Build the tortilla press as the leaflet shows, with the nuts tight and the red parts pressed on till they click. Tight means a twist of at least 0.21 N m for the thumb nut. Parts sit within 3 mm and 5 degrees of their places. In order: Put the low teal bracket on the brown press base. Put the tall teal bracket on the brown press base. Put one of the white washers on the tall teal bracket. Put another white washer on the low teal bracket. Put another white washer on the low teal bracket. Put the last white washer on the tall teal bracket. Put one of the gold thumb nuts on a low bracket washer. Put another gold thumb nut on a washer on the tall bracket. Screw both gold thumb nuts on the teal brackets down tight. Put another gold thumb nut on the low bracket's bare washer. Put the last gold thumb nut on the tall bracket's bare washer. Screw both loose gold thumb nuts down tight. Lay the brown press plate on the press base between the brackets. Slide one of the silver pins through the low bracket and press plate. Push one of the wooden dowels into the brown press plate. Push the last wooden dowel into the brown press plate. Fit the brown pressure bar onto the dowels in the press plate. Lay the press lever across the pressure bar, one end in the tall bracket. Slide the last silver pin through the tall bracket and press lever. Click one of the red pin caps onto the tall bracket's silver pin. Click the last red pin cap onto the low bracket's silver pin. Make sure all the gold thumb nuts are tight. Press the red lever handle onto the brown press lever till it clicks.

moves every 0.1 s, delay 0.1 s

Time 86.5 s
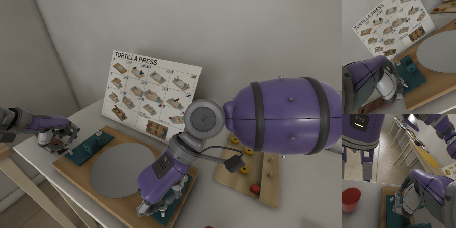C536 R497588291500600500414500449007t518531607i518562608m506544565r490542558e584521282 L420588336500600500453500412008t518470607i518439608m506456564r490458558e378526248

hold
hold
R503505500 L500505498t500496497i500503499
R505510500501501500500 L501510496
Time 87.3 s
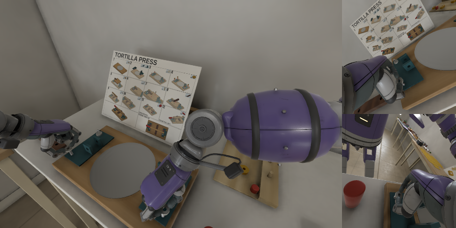C536 R498593291500600501415500448007t518531607i518562608m506544565r490542558e584525282 L420592335500600500453500412007t518469606i518438608m506456564r490458558e378526249

R498502500 L500503502
R498503500 L500503501
R499503500 L500503500
R500503500 L500503500
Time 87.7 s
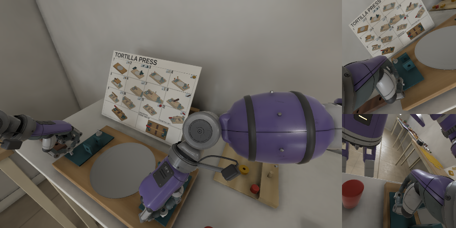C536 R498594291500600500415500448007t518531607i518562608m506544565r490542558e583526282 L420594336500600500453500412007t518469606i518438608m506456564r490458558e378526250

R501503500 L500502500
R501502501
hold
L500500500t500498499i501505498
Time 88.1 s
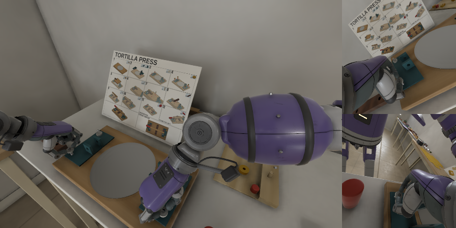C536 R498595291500600500415500448007t518531606i518562608m506544565r490542558e583527282 L420594336500600500453500412007t518469606i518438608m506456564r490458558e378526250

R501501501 L500501500
R501504501 L500504500
R501508501 L500507500
R501509501 L500508500
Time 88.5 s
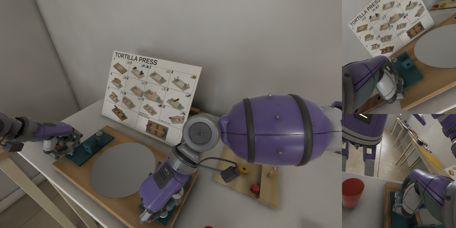C536 R498596291500600501415500448007t518531606i518562608m506544565r490542558e583527282 L420596336500600500453500412007t518469607i518438608m506456564r490458558e378526250

R501507501 L500507500
R501506501 L500506500
R501504501 L500504500
R501502501t499501499i501494497
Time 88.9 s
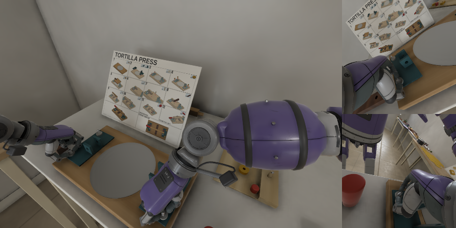C536 R498598291500600500415500448007t518531606i518562608m506544565r490542558e583529283 L420598336500600500453500412007t518469607i518438608m506456564r490458558e378527251

L501501500
hold
R501501501
Ri501496498 Lt500498499i501503499
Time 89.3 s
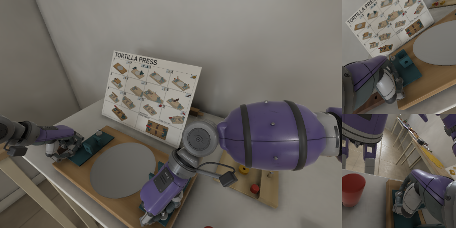C536 R498599291500600501415500448007t518531606i518562608m506544565r490542558e583529283 L420599336500600500453500412007t518469607i518438608m506456564r490458558e378527251

Rt499500500i501498499 Lt500499500i500501500
Rt500499500i500501500 Lt500501500i500499500
Rt500498500 Lt500502500
Rt500497500i499502500 Lt500503500i500498500
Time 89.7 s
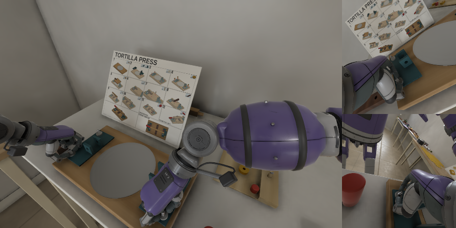C536 R498599291500600501415500448008t517531606i518563608m506544565r490542558e583529283 L420599336500600500453500412008t518469607i518438608m506456564r490458558e378527251

Rt500497500i499503500 Lt500503500i500497500
Rt500496500i499504500 Lt500504500i499494500m500500502r500501501
Li499496500m500501505r500501504
Ri500502500m500499503r500499502 Lm500501507r500501505
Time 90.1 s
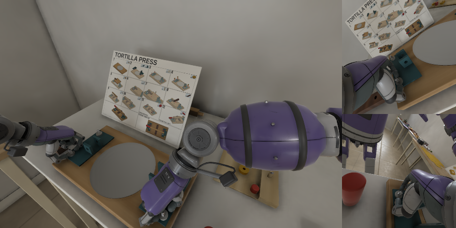C536 R498599291500600501415500448014t518526606i517567608m506544565r490542558e583530283 L420599336500600500453500412014t518474607i518433608m506456565r490458558e378527251

Lm500500506r500501506
Lt499500500m500500505
Rr500500501 Lr500501503
R500499500e498496501 L500498500
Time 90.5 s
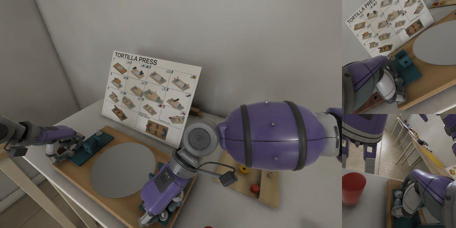C536 R498599291500600501415500448015t518525606i517568608m506543567r490541560e583530283 L420599336500600500453500412016t517475607i517432608m506457573r490460565e378527251

R500493500 L500491500r500500501
R500486499m500500503r500500503 L499483500i500500499
R500483500m500500505r500499504 L499476500
R500484500m500500505r500499504 L500470500
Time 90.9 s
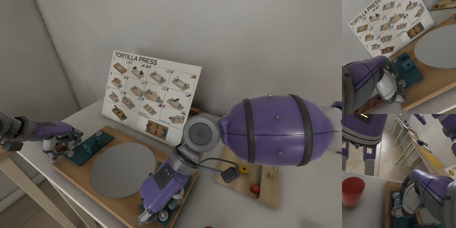C536 R498594291500600501415500448015t518525606i517568608m506543570r490541562e583526282 L420592336500600500453500412015t517475606i517432608m506457574r490460566e378526249

R500490500m500500504r500500503 L500459500
R500497500 L500452500499501500500
L500455500e499502497
Rr500500501 L500466500
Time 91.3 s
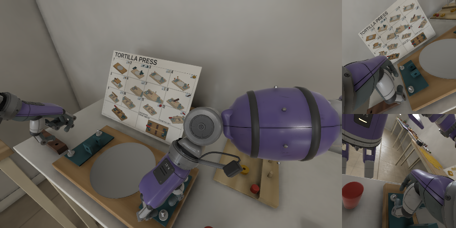C536 R498591291500600501415500448015t518525606i517568608m506543574r490541565e584525282 L420573336500600500452500412015t517475606i517432607m506457574r490460566e377525247

L500482500
hold
L500500500
hold
Li500500501
Lt501502504i500496506m500500504
Lt501511513i500485515m499495523
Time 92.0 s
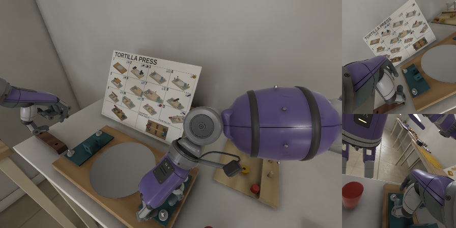C536 R498591291500600501415500448015t518525606i517568608m506543574r490541566e584525282 L420568335500600500452500412016t517475607i517432608m506457574r490460566e377525247

Lt500525517i502472516m498471544
Lt500531512i505470509m499448544
Lt499526504i506479502m500445527
Lt498514499i505491499m502465507
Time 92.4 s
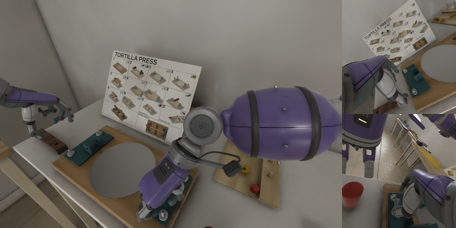C536 R498591291500600501415500448015t518525606i517568608m506543574r490541566e584525282 L420568335500600500452500412077t517503624i520400625m504420623r490460566e377525247

Lt498506499i503497500m502483500
Li501499500
hold
hold
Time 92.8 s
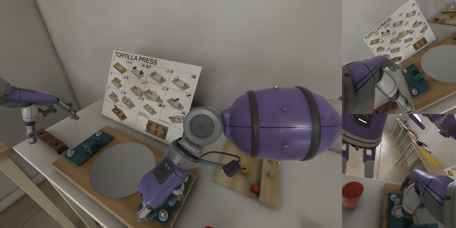C536 R498591291500600501415500448015t518525606i517568608m506543574r490541566e584525282 L420568335500600500452500412096t515512623i524394624m506395625r490460566e377525247

R509493496500504500500e509490494 L515501499t500498500i500502500m500502500
R519486491500508500500 L531503498t500493501i500507501m500508500
R529478484500512500500 L547502496t500488501i500512501m500513500
R534472480499514500500 L556501495500501500500t500485501i500509499m500513500
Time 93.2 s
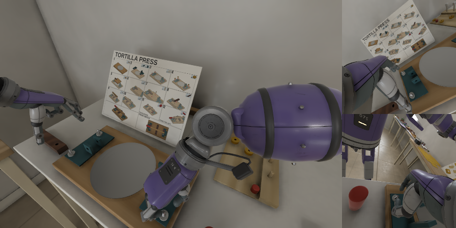C536 R502588289500600501412500453015t518525606i517568608m506543574r490541566e589521279 L426569335500600500452500412096t515510623i523399626m506397625r490460566e378525250

R539468483500516500500 L561500494t500486500m500512500
R544468490500517500500e542480451 L563500494500501500500t500487500i500506499m500512500
R548470500499516500500e538485449 L564500495500501500500t500487500i500511500m500512500
R550474508499515500500 L563501495500501500500t500493500i500513500m500510500
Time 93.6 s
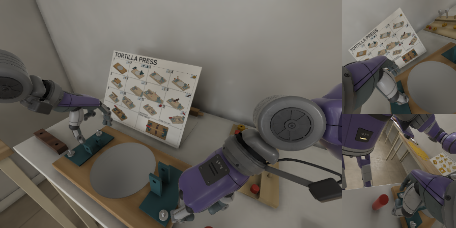C536 R519575283500600501403500475015t518525606i517568608m506543574r490541566e607512261 L452569333500600499451499413066t515492624i523409625m506413625r490460566e382529265

R551476515499515500500 L564503495t500496500i500511500m500505500e532507552
R550479520499515500500 L563505495500501500500t500497500i500505500m500503500
R550481524500515499500 L563506495501502500500t500496500m500502500
R549484526500514499500e508499478 L563509495t501483497i500507499m500509498r500500498
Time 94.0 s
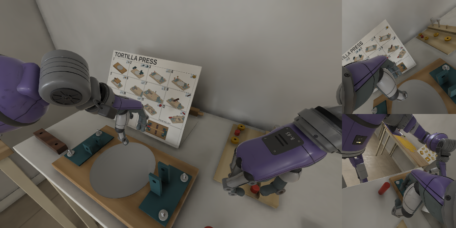C536 R543563289499600500400499501015t518525606i517568608m506543574r490541566e620513239 L483571330499600500450499414046t515484624i523423625m506423625r490460566e401534293

R549486529500515499500 L564511494500501499500t500499500i500501500m500501500r500500501
R548489531500516499500 L563512494500501499500t499503500i500499500r500500501
R546494532500517499500 L563514494500502500500m500496501r500500501e559510528
R541499530500518500500 L561515495e558506522
